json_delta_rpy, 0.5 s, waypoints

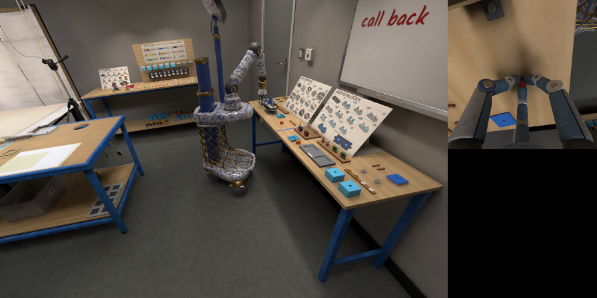R 297 318 743, 0 1 -100, -93 37 0, 10, tips 0 -13 146, 10 6 146, -12 7 146. Base. Camera 366 -1544 1392, -23 82 -53, 97 21 -9

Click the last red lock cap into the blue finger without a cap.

{"arm": {"position": {"x": 4.3, "y": -12.9, "z": 53.5}, "rotation": {"roll": 0.0, "pitch": 0.0, "yaw": -6.3}, "grip": 0.00, "thumb": {"thumb_x": 0.0, "thumb_y": 7.7, "thumb_z": -3.6}, "index": {"index_x": -10.5, "index_y": -4.9, "index_z": -5.5}, "middle": {"middle_x": 10.7, "middle_y": -6.4, "middle_z": -6.3}}, "base": {"forward": 0.2, "left": 0.1, "turn_left": 0.0}}
